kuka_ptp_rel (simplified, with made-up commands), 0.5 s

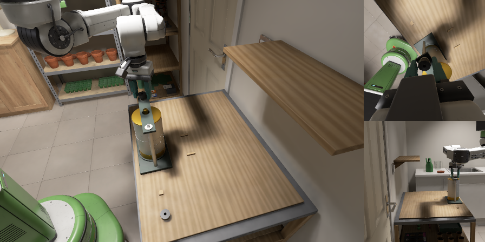R joints -18 88 86 139 -91 -94 -158, 506 -188 252, 0 0 -100, 61 -79 0, 40. Torso joints 513. Base. Camera 203 -724 658, 50 54 -67, 72 -69 -2

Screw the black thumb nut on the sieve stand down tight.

PTP_REL {A1 0.23, A2 0.04, A3 0.04, A4 -0.02, A5 -0.01, A6 -0.03, A7 -0.47}
GRIP(0.0)
